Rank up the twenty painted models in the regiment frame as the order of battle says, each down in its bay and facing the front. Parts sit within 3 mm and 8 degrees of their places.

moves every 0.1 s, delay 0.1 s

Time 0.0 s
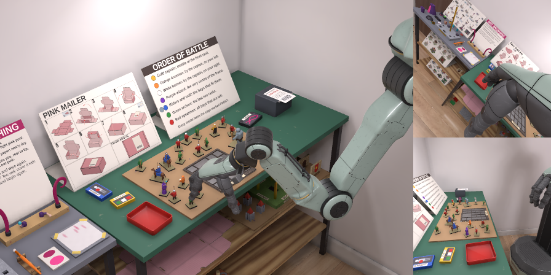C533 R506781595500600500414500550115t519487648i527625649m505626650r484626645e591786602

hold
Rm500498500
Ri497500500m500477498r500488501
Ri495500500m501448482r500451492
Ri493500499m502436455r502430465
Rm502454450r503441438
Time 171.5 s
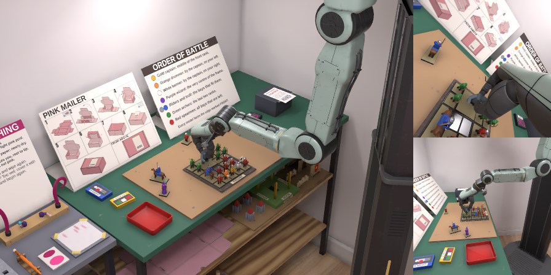C533 R500823717510598519433492574007t520537648i521573650m509554576r486551567e582756631

hold
hold
R500500500500499500500t501507498i501493498
Rt501500500i500499500
Rt500499500i500501500
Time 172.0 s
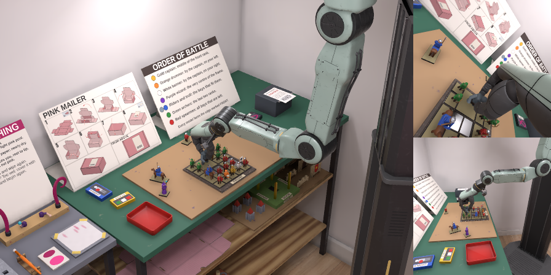C533 R500824717510598520433492574007t520537649i521573650m509554576r486551567e582756631

hold
Rt500499500i500501500
Ri500501500
Rt500497500i500503500
hold
Ri499503500m500500502r500499502
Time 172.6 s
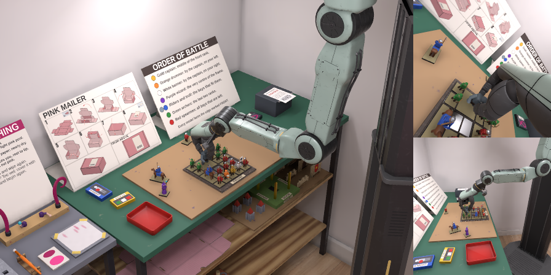C533 R500824717510598519433492573013t520534649i521577650m509554576r486551567e582756631

R500496500t500501500m500499507r500498506
R500488500t500501500m500498509r501499506
R500481499m500499504r501499507
R500478499m499498505r500499506
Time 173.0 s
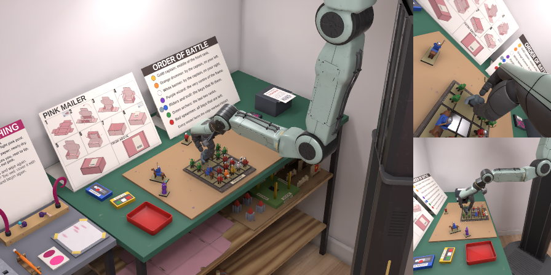C533 R500820717510598520433492574013t520533649i520579650m509552583r486550573e582756630

R496481495500498500500m499499504
R488490487500496500500m499501505
R480498476500493500500m500501502r500500501
R471500466500489500500m500501502
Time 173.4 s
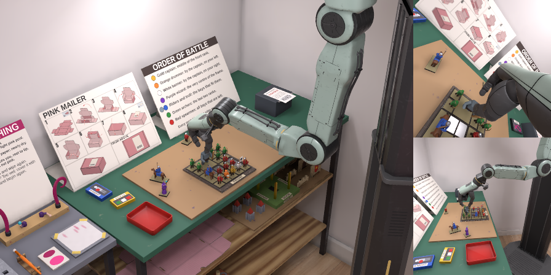C533 R496814713509598520430492570013t520533649i520579650m508552588r486549578e582757630

R465500459500487500500r500500501
R463500456500487500500
R463501456499487500500
R463500457499487500500
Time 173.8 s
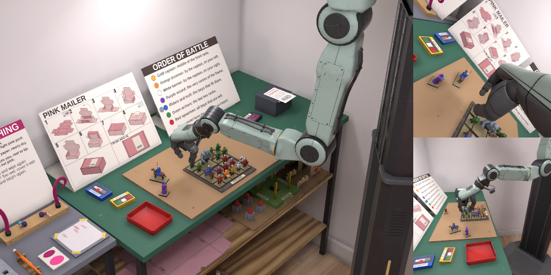C533 R481814695506597522417492556013t520533649i520579650m508552589r486549579e581756628

R465503460499488500500
R470509465499489501500
R478513474499492501500
R488513486499496501500
